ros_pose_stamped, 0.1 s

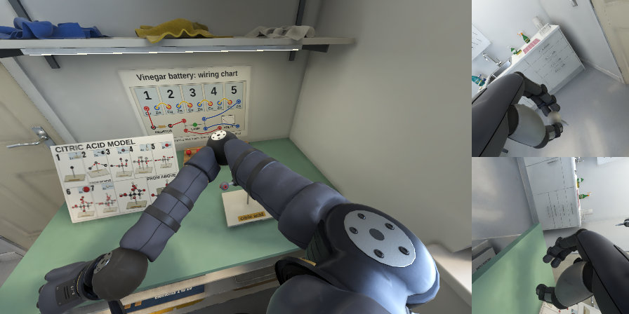R 425 132 131, 61 2 -79, 15 98 14, 33, tips 14 23 125, 23 71 126, 6 71 125, -10 40 66, -22 39 59. L 654 416 342, 23 19 -95, -63 -72 -29, 15, tips 15 -30 124, 23 -59 125, 6 -60 125, -10 -43 56, -22 -42 51. Base. Head -42 38. Camera 114 -57 584, 58 -52 -62, -67 -74 0
right_pose: {position: {x: 0.4251, y: 0.1322, z: 0.1306}, orientation: {x: 0.091, y: 0.941, z: 0.042, w: 0.323}}
right_gripper: {position: 0.0333}
right_thumb: {thumb_x: 0.0145, thumb_y: 0.0227, thumb_z: 0.1245}
right_index: {index_x: 0.0234, index_y: 0.0707, index_z: 0.1256}
right_middle: {middle_x: 0.0061, middle_y: 0.0713, middle_z: 0.1253}
right_ring: {ring_x: -0.0098, ring_y: 0.0402, ring_z: 0.0664}
right_little: {little_x: -0.0217, little_y: 0.0388, little_z: 0.0593}
left_pose: {position: {x: 0.6543, y: 0.4163, z: 0.3418}, orientation: {x: -0.924, y: 0.351, z: -0.074, w: 0.131}}
left_gripper: {position: 0.0147}
left_thumb: {thumb_x: 0.0147, thumb_y: -0.0299, thumb_z: 0.1245}
left_index: {index_x: 0.0234, index_y: -0.0589, index_z: 0.1252}
left_middle: {middle_x: 0.0064, middle_y: -0.0601, middle_z: 0.1249}
left_ring: {ring_x: -0.0098, ring_y: -0.0429, ring_z: 0.0556}
left_little: {little_x: -0.0220, little_y: -0.0420, little_z: 0.0507}
base: {forward: 0.0000, left: 0.0000, turn_left: 0.000}
head: {pan: -0.732, tilt: 0.669}

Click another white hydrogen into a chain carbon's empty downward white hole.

right_pose: {position: {x: 0.4498, y: 0.1298, z: 0.1557}, orientation: {x: 0.066, y: 0.910, z: 0.030, w: 0.409}}
right_gripper: {position: 0.0338}
right_thumb: {thumb_x: 0.0146, thumb_y: 0.0226, thumb_z: 0.1245}
right_index: {index_x: 0.0233, index_y: 0.0708, index_z: 0.1256}
right_middle: {middle_x: 0.0060, middle_y: 0.0715, middle_z: 0.1255}
right_ring: {ring_x: -0.0098, ring_y: 0.0402, ring_z: 0.0665}
right_little: {little_x: -0.0215, little_y: 0.0388, little_z: 0.0591}
left_pose: {position: {x: 0.6554, y: 0.3674, z: 0.3436}, orientation: {x: -0.901, y: 0.413, z: -0.064, w: 0.117}}
left_gripper: {position: 0.0000}
left_thumb: {thumb_x: 0.0155, thumb_y: -0.0390, thumb_z: 0.1224}
left_index: {index_x: 0.0225, index_y: -0.0539, index_z: 0.1235}
left_middle: {middle_x: 0.0062, middle_y: -0.0559, middle_z: 0.1232}
left_ring: {ring_x: -0.0099, ring_y: -0.0422, ring_z: 0.0562}
left_little: {little_x: -0.0213, little_y: -0.0412, little_z: 0.0514}
head: {pan: -0.730, tilt: 0.669}
